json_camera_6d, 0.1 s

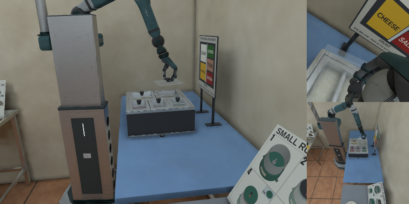R 90 -144 1445, -24 91 34, 96 28 -7, 17, tips 16 30 124, 24 62 125, 7 63 125. Base. Camera 1326, -4 -95 -30
{"arm": {"position": [0.090, -0.144, 1.445], "rotation": [0.155, -0.312, 0.937, 0.959, 0.276, -0.067], "gripper": 0.017, "thumb": [0.016, 0.030, 0.124], "index": [0.024, 0.062, 0.125], "middle": [0.007, 0.063, 0.125]}, "base": [0.000, 0.000, 0.000]}

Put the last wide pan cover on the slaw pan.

{"arm": {"position": [0.089, -0.128, 1.450], "rotation": [0.215, -0.329, 0.919, 0.945, 0.306, -0.112], "gripper": 0.002, "thumb": [0.018, 0.046, 0.119], "index": [0.022, 0.053, 0.123], "middle": [0.006, 0.055, 0.122]}, "base": [0.000, 0.000, 0.000]}
